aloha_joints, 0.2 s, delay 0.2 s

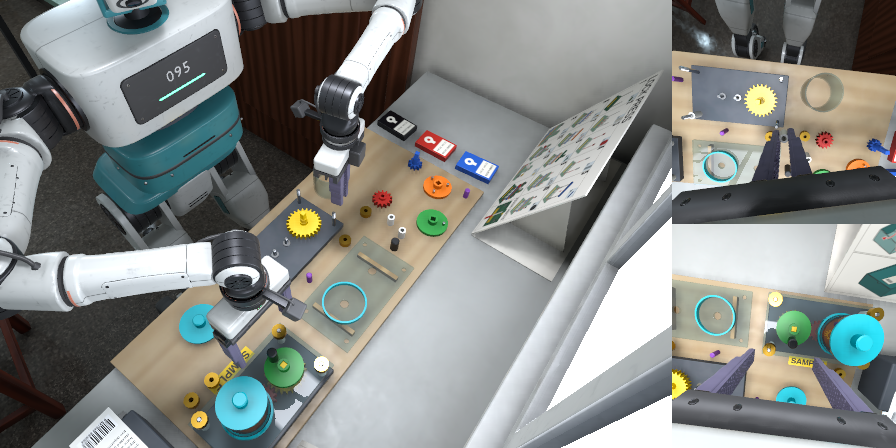R joints 96 35 -96 88 -85 88 -132, 511 -176 108, 0 1 -100, 8 -100 -1, 106. L joints 102 37 -99 112 -82 86 -88, 408 134 121, 0 1 -100, -33 95 1, 14. Torso joints 308. Base. Camera 820 -324 909, -38 42 -82, 73 68 0
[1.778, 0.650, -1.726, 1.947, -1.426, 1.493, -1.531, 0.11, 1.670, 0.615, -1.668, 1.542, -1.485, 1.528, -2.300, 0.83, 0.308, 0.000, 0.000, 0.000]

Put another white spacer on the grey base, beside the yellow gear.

[1.729, 0.605, -1.746, 1.937, -1.477, 1.447, -1.488, 0.00, 1.667, 0.619, -1.672, 1.550, -1.495, 1.521, -2.297, 0.83, 0.308, 0.000, 0.000, 0.000]
